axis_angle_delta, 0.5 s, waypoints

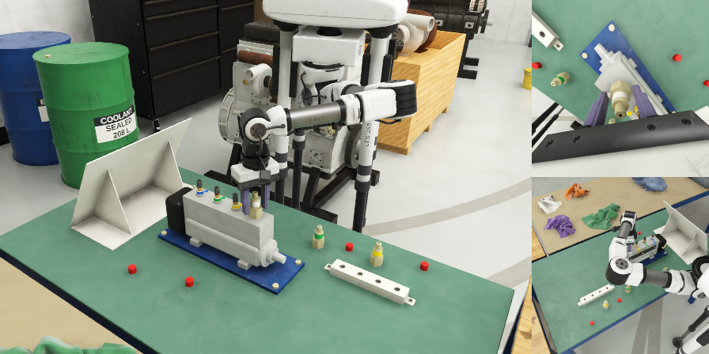R 697 -64 186, 0 -1 -100, 73 -68 0, 44. Base. Camera 1612 250 809, -83 -26 -48, -30 95 1

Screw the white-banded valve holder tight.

position: 0.0 0.0 0.0; rotation: 0.01 0.01 1.00 44.5
